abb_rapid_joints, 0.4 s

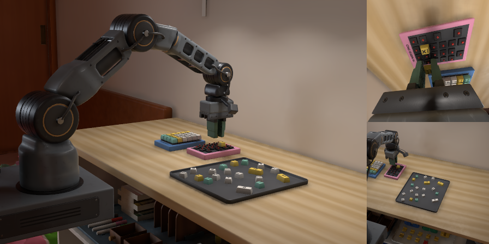R joints -7 46 72 0 62 96, 619 70 59, 0 0 -100, -100 -1 0, 17. Torso joints 375. Base. Camera -307 -1103 407, 55 81 -21, 83 -56 2
MoveAbsJ [-7.0,45.7,72.0,0.1,62.4,96.2], vmax, fine, tool0;
g_MoveTo 16.6;
Set_torso [374.7];
Set_base [0.0,0.0,0.0];

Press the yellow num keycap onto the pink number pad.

MoveAbsJ [-7.0,46.8,72.5,0.1,60.7,96.1], vmax, fine, tool0;
g_MoveTo 13.6;
